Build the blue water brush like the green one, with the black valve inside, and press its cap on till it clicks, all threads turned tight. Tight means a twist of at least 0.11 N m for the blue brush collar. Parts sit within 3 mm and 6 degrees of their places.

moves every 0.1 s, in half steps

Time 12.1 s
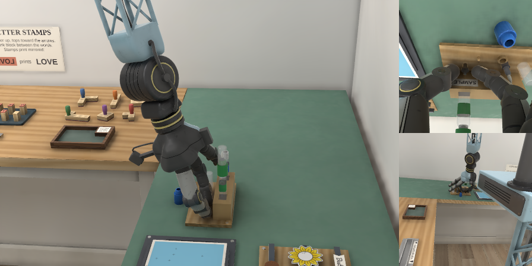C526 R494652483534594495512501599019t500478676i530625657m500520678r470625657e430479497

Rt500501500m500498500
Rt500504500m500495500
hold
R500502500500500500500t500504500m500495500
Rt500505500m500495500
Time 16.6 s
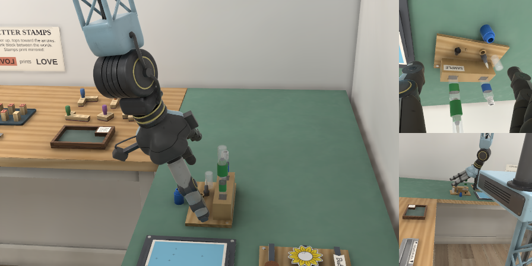C526 R489641485538590522485483597146t500416680i530623659m500585680r470623659e428468476

hold
Rt500495497i500501499m500501499r500501499
Rt500502498m500496499
R501500498t500506499m500492500
Rt500509499m500491499
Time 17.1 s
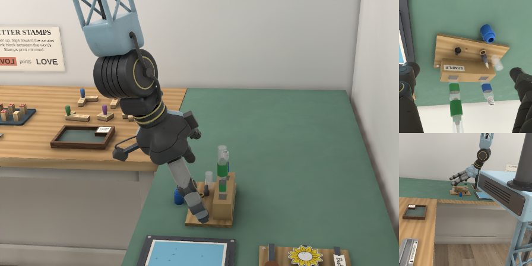C526 R489641484538590522485483597146t500414677i530625657m500583679r470625657e428468476

Rt500510499m500490499
Rt500509499m500490499
Rt500507500m500490500
Rt500506500m500490500
Rt500506500m500489501
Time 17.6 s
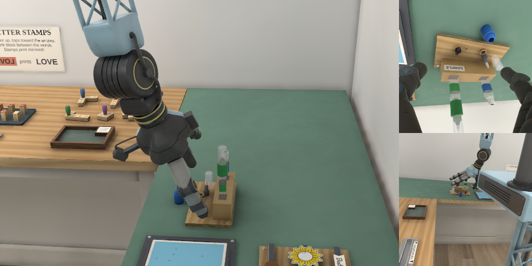C526 R489641484538590522485483597118t500426676i530625657m500567678r470625657e428468476

Rt500507499m500489500
Rt500508499m500489500
Rt500508500m500489500
Rt500508500m500488500
Rt500509500m500488496
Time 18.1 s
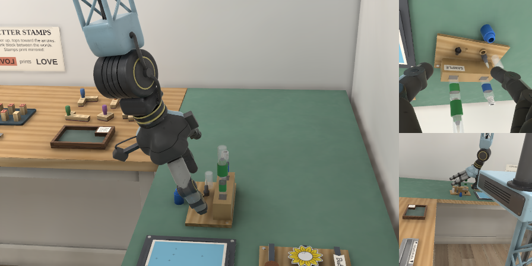C526 R489641484538590522485483597090t500437676i530625657m500550678r470625657e428468476

Rt500509500m500488490
Rt500509500m500489486
Rt500509500m500490486
Rt500509499m500491492
Rt500510494m500490496
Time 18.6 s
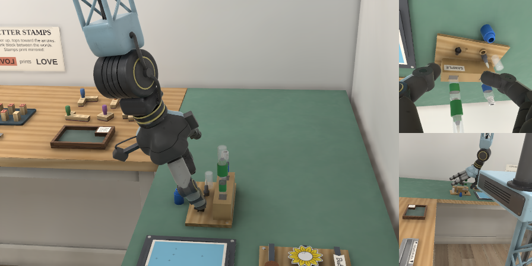C526 R489641484538590522485483597060t500449675i530625657m500532661r470625657e428468476

Rt500511489m500490499
Rt500511485m500494500
Rt500510487m500495500
Rt500510492m500497500
Rt500508497
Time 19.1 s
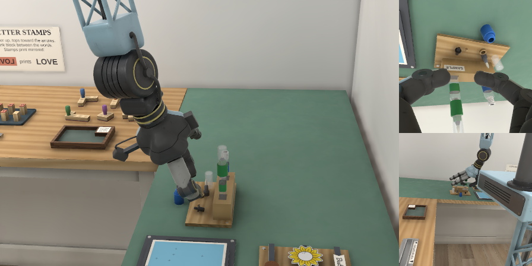C526 R489641484538590522485483597033t500467658i530625657m500523660r470625657e428468476

Rt500506500
Rt500505501m500499500
Rt500506501
Rt500503499i500499501m500496498r500499501
Rt500501500i500500499m500499500r500500499
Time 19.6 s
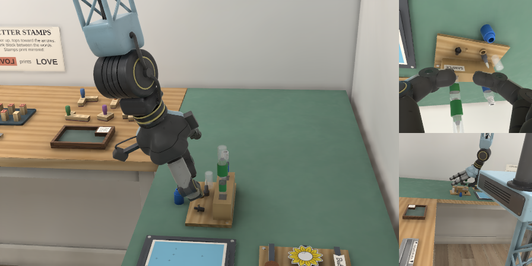C526 R489641484538590522485483597023t500474658i530624657m500520659r470624657e428468476

Rt500502499i500500499m500501500r500500499
Rt500503498i500498502m500496498r500498502
Rt500502500i500501500m500501500r500501500
R500502500
hold
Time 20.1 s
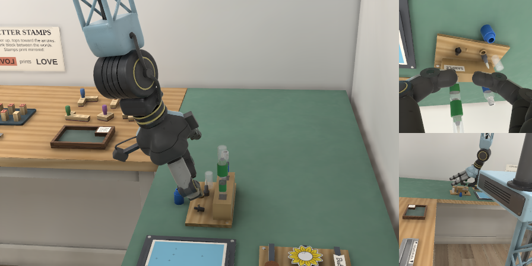C526 R489641484538590522485483597021t500476658i530624657m500520659r470624657e428468476

R500502500
hold
R500502500
R502502501
R502502501
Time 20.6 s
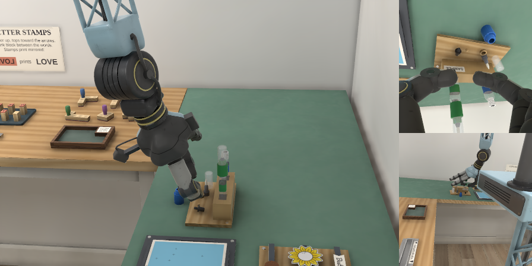C526 R489641485538590522485483597022t500476658i530624658m500521660r470624658e428468477

R500504500
R500504500
hold
R503502499
R503504499
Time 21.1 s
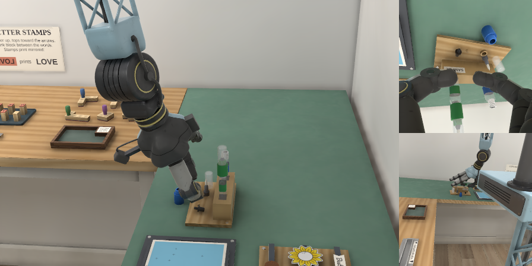C526 R490642484538590522485483597022t500476658i530624658m500521660r470624658e429469477

R502504501
R500504500
R500504500
R502504501
R502504501
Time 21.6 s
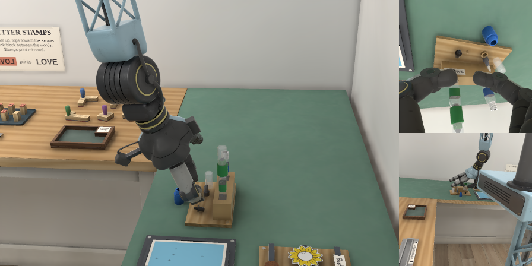C526 R490644485538590522485483597022t500476658i530624658m500521660r470624658e430470478

R501504498
R501504498
R503504499
R502504501
R502504501
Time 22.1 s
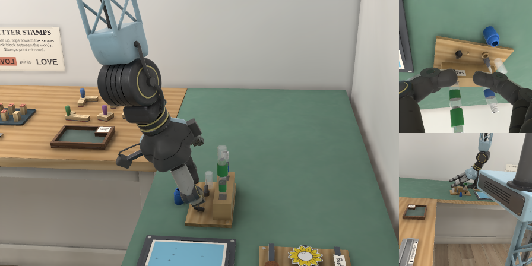C526 R490645485538590522485483597022t500476658i530624658m500521660r470624658e431471478

R501504498
R501504498
R500506500
R502504501
R502504501
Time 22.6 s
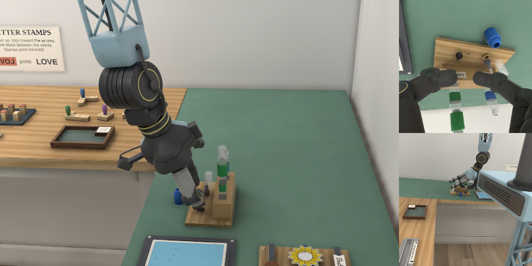C526 R491646485538590522485483597022t500476658i530624658m500521660r470624658e432472479

R501504498
R501504498
R502504501
R502504501
hold
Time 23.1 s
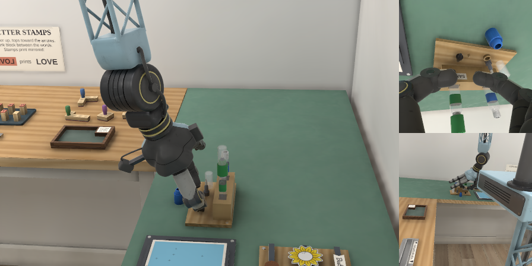C526 R491647485538590522485483597022t500476658i530624658m500521660r470624658e433473480

R501502498
R501504498
hold
R500504500
R500502500
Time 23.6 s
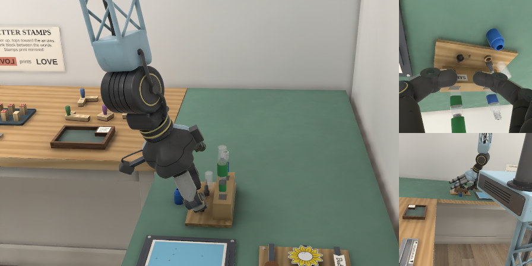C526 R491648485538590522485483597022t500476658i530624658m500521660r470624658e434474480

R502502501
R502502501
R500502500
R500502500
hold
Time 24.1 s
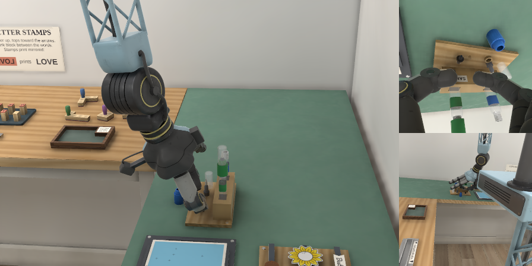C526 R491649485538590522485483597022t500476658i530624658m500521660r470624658e434475480

hold
hold
hold
hold
R501516498497502501500
